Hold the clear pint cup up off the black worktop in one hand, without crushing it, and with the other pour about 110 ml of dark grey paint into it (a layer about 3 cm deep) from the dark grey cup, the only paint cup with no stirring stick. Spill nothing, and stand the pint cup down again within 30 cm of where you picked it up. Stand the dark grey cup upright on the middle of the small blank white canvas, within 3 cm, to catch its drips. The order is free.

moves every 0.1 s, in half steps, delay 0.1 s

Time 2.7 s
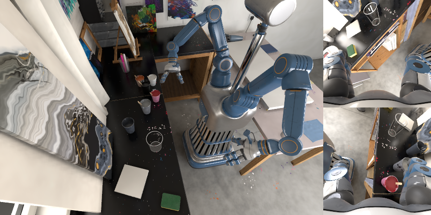C552 R510689455497567425405474481115t500428616i515570617m485570617e573612520 L575682328427565521550530581114t500572616i515429617m485429617e625608382

R500518500e504526501 L500518500e501528506
hold
hold
hold
R500502500
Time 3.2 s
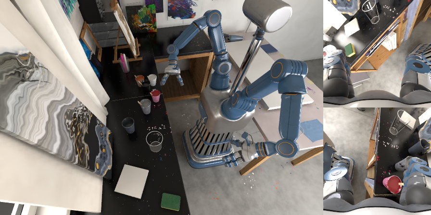C552 R510694455497567425405474482115t500428616i515570617m485570617e574618520 L575686328427565521550530581114t500572616i515429617m485429617e625613383

hold
Rt500501500i500498500m500498500
R497502488498502499500t500504500i500497500m500497500
R492504475498504499500t500505503i500496502m500496502
R486508454495508497500t500501500i500499500m500499500
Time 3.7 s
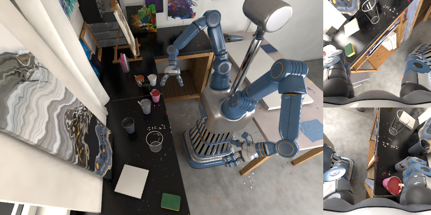C552 R510694454496566425405475483115t500431616i515568618m485568618e573618520 L575686328427565521550530581114t500572616i515429617m485429617e625613383

R482510435492512494500t500502501i500499501m500499501
R475512418490514492500t500508502i500493502m500493502
R470514406488516493500t500516504i500487503m500487503
R471516400487518491500t500517504i500486503m500486503
R470516398487518491500t500496497i500503498m500503498
